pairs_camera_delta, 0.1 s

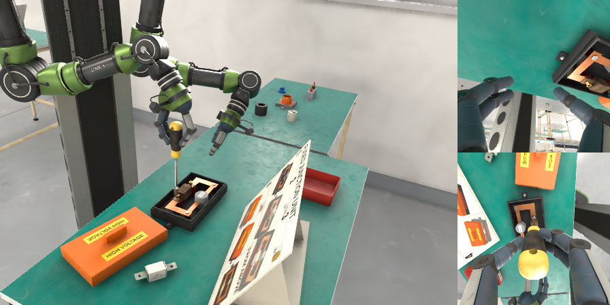R -142 -34 970, -6 87 48, -88 -28 38, 22, tips 0 -21 145, 12 16 146, -12 20 145. L -48 -17 1210, -45 74 50, -18 48 -86, 60, tips 0 39 137, 12 -38 139, -12 -38 139. Base. Camera 685, 6 -87 -49

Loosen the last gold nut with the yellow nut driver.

R: position x=+0 y=-2 z=+0 rotation rx=-2.2 ry=+31.0 rz=+17.4 grip=-15 thumb thumb_x=+0 thumb_y=+27 thumb_z=-11 index index_x=+0 index_y=-22 index_z=-10 middle middle_x=+0 middle_y=-25 middle_z=-11 | L: position x=+0 y=+0 z=+0 grip=-1 thumb thumb_x=+0 thumb_y=+0 thumb_z=+0 index index_x=+0 index_y=+0 index_z=+0 middle middle_x=+0 middle_y=+0 middle_z=+0 | base forward=+0 left=+0 turn_left=+0.0
